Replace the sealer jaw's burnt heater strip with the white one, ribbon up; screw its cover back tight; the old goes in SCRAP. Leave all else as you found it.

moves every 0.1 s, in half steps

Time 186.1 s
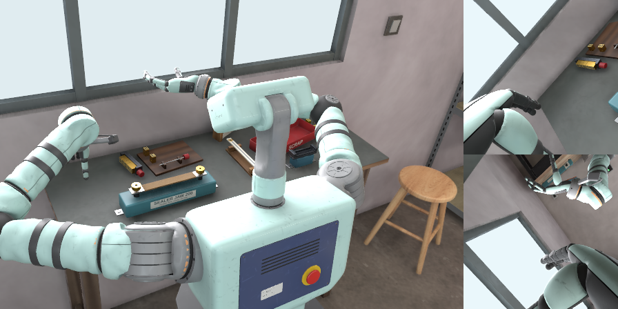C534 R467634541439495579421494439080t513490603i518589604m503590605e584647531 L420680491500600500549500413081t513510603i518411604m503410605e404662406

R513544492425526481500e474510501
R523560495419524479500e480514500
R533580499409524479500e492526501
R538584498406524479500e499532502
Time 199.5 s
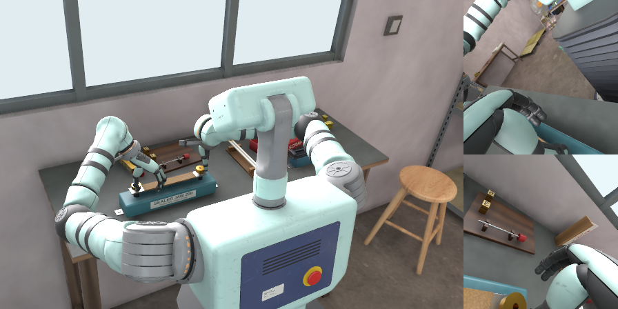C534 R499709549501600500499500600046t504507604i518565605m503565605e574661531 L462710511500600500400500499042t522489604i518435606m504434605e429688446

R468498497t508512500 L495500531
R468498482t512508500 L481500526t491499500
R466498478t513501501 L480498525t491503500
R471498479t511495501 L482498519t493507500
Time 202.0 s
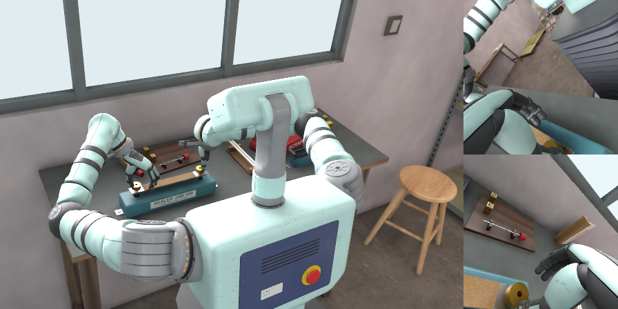C534 R500707545500600500499500600041t513511605i518565605m503565605e575658532 L457708510500600501400500499043t512490604i518435606m504434605e426686444

R500498527t499502500 L529498501
R489498526t500506499 L527498514t500494500e522506521
R478498516 L520498524t498494500
R471498509t506508500 L509498529t495495499
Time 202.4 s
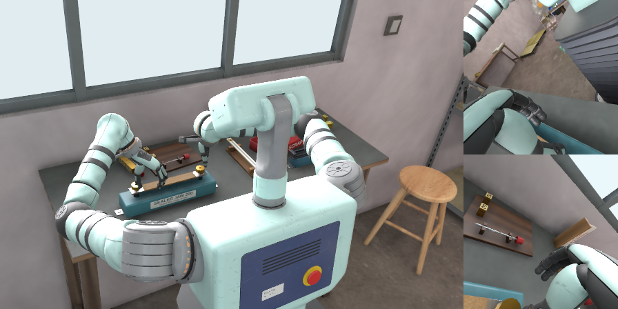C534 R499708550501600499499501600040t506512604i518565605m503565605e573660531 L462707512500600500400500499040t516487605i518435606m504434605e429687447

R470496508t508505500 L507496527
R472494505t506502500 L508494520t499501500
R475496490t501498500 L496498519
R478502472t499497501 L479502519t500502500
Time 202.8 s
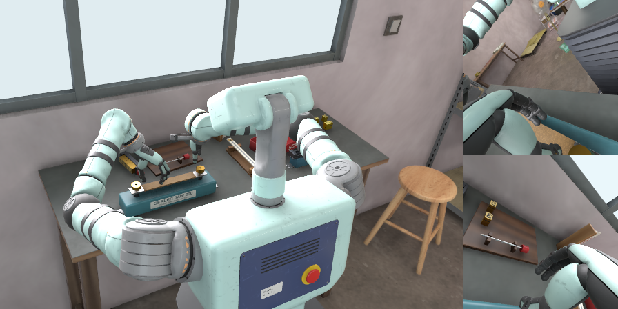C534 R492708551501600499499501600036t514516604i518565605m503565605e568660531 L462708518501600500400501499039t513486605i518435606m504434605e433685452

R492504457 L463504508
R507502449 L451502492
R527502455 L458502470
R541504470 L473504456
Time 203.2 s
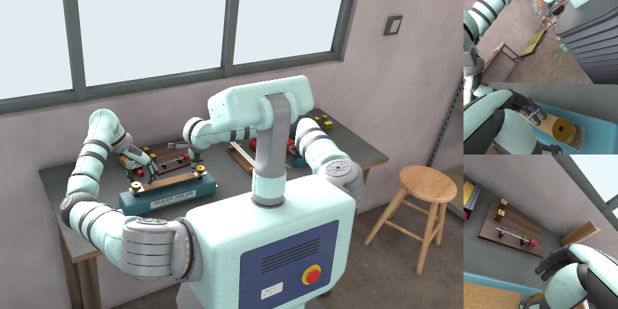C534 R492709542500600500499500600039t513513605i518565605m503565605e567659531 L454709518501600500400501499040t513487604i518435606m504434605e430684449

R530502482 L489502467
L499498487
hold
hold
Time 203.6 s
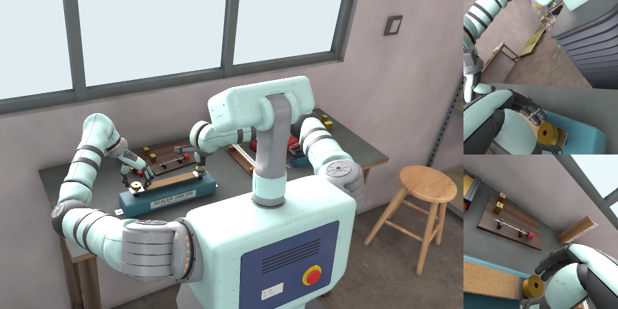C534 R497710540500600500499500600039t513513605i518565605m503565605e570659531 L452710513500600500400500499040t513487604i518435606m504434605e427685446

hold
hold
R502496497500498500500t500506500i500495500m500496500 L502496497500498500500t500495500i500506500m500505500
R501496498500494500500 L501498498500494500500
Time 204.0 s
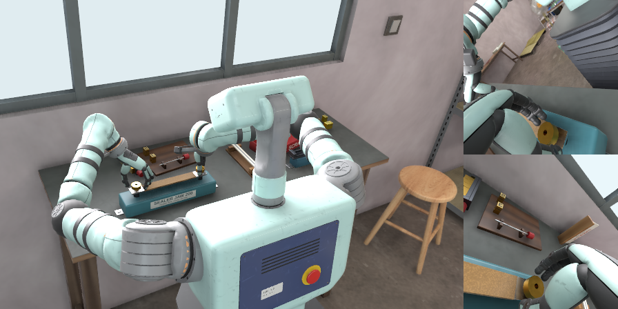C534 R497710540501600500499500600038t513514605i518565605m503565605e570659531 L452710513500600500400500499040t513487604i518435606m504434605e427686446

R501498498500494500500t500506500i500495500m500496501 L501498498500492500500t500495500i500506500m500505500
R503498500500494500500t500505500i500495500m500496501 L501498498500494500500t500496500i500506500m500505500
R501498498500492500500t500505500i500495500m500495500 L501498498500494500500t500496500i500506500m500505500
R501498498502492501500t499500500i500495500m500494500e507516500 L501496498500492500500t500496500i500506500m500505500
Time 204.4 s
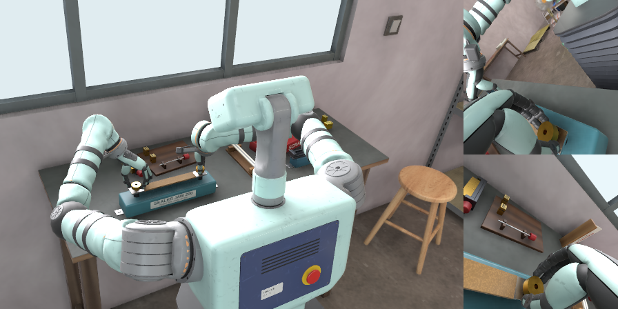C534 R497710540501600500494500600026t513520605i518558605m503560606e572660531 L452710513501600500400501494026t513481604i518443606m504441605e427686445

R502496497502488501500i500497500m500494500 L501496496500488500500t500501500i500501500m500505500
R501496498500476500500i500501500m500497500 L501498498500476500500t500499500i500503499m499500500
R502498497498442499500t500508498i500496499m501499499 L501498498500442500500t501493499i500506498m500501499e492532467
R502498494497410500500t501514497i500493498m501499498 L501498496502408501500t501487497i499509497m500502498
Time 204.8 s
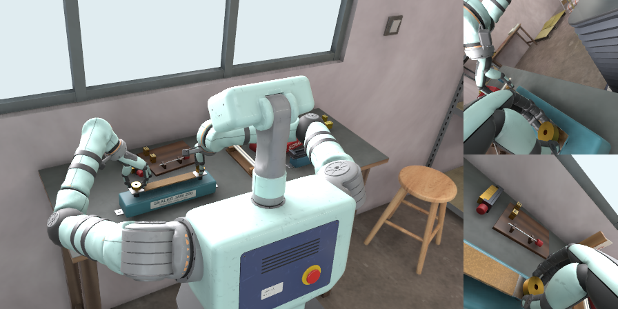C534 R497710540501600500469501595023t513520605i518557606m503555606e578664531 L452710513500600500405500469023t512480605i518445606m503444605e425690440

R502498497499394502500t501516496i500490497m501497498 L502496497502394501500t502487496i499510497m500504498e486542443
R502496497502390501500i499489497m500495498 L501496498500392500500t502487497i499511497
R502496497502390501500 L500496500500392500500t503487497e495520467
R501496498499392502500 L501496498500392500500
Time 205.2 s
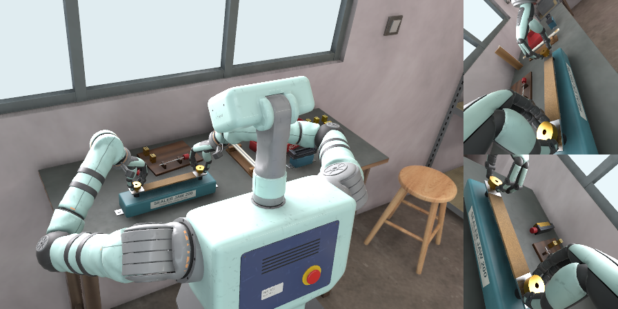C534 R497710539501600501409501542021t513523604i518557605m503556605e592669530 L452710513499600499458499409021t512478604i518445606m503444605e422697430

R501496498499392502500 L501496498501392498500e506506505
R501496498499390502500 L500496497502392501500
R501496498497390500500 L501496498500392500500
R501496498498392499500 L501496498500392500500e538498557
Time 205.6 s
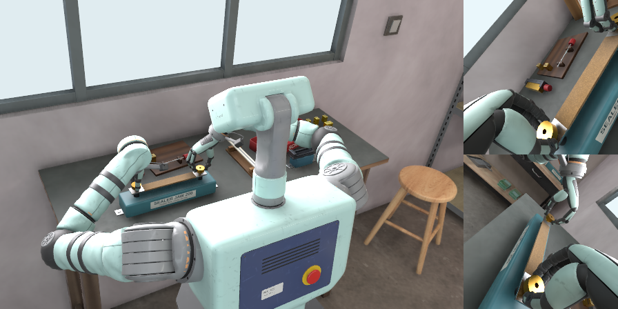C534 R497710540501600500407501462021t514523604i518557606m503556605e587672530 L452710513501600500538500408021t513478604i518445606m503444605e424697434

R500494497500398500500 L501496496499398502500
R500494497500406500500 L504496498499406502500e516446563
R501492496500432500500 L502492497499434502500e485414548
R501490496500470500500 L499488494499470502500e484438526
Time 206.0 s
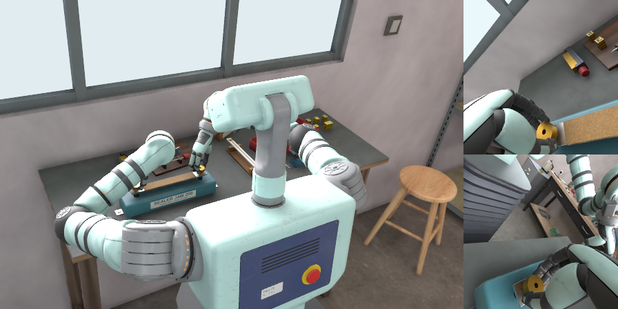C534 R497710540500600500451500413021t514523604i518557606m503555605e572671530 L452710513500600500587500451021t512477604i518444606m503444605e428687445

R501488496 Le495474511
hold
hold
Rt498512497m501496499 Lt501489497
